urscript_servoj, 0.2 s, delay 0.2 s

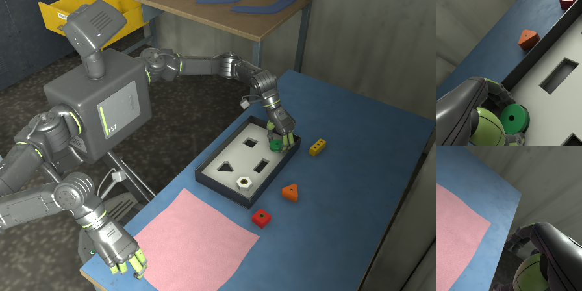R joints 92 73 -68 106 -105 83 -145, 490 -368 141, 0 0 -100, 100 -5 0, 57, tips 15 11 124, 24 82 125, 6 83 125, -10 40 66, -22 39 59. L joints 59 58 -46 103 64 -76 21, 533 292 34, 0 0 -100, -97 25 0, 41, tips 16 -18 124, 24 -75 125, 6 -73 125, -10 -43 56, -22 -42 51. Torso joints 302. Base. Camera 945 -641 983, -42 59 -69, 82 58 0
servoj([1.6108, 1.2667, -1.1952, 1.8553, -1.8265, 1.4408, -2.5264]) # right
rq_move(104) # right
set_thumb([0.015, 0.011, 0.124]) # right
set_index([0.024, 0.082, 0.125]) # right
set_middle([0.006, 0.083, 0.125]) # right
set_ring([-0.010, 0.040, 0.066]) # right
set_little([-0.022, 0.039, 0.059]) # right
servoj([1.0384, 1.0175, -0.7959, 1.8018, 1.1252, -1.3240, 0.3722]) # left
rq_move(146) # left
set_thumb([0.016, -0.018, 0.124]) # left
set_index([0.024, -0.075, 0.125]) # left
set_middle([0.006, -0.073, 0.125]) # left
set_ring([-0.010, -0.043, 0.056]) # left
set_little([-0.022, -0.042, 0.051]) # left
set_torso([0.302])
set_base([0.000, 0.000, 0.0000])

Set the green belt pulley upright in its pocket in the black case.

set_thumb([0.015, 0.010, 0.124]) # right
set_index([0.024, 0.083, 0.125]) # right
set_ring([-0.010, 0.040, 0.065]) # right
set_little([-0.021, 0.039, 0.059]) # right
servoj([1.0422, 1.0153, -0.7958, 1.7971, 1.1271, -1.3285, 0.3691]) # left
rq_move(140) # left
set_thumb([0.016, -0.016, 0.124]) # left
set_index([0.024, -0.077, 0.125]) # left
set_middle([0.006, -0.076, 0.125]) # left
set_little([-0.021, -0.041, 0.051]) # left
set_base([0.000, 0.000, -0.0001])
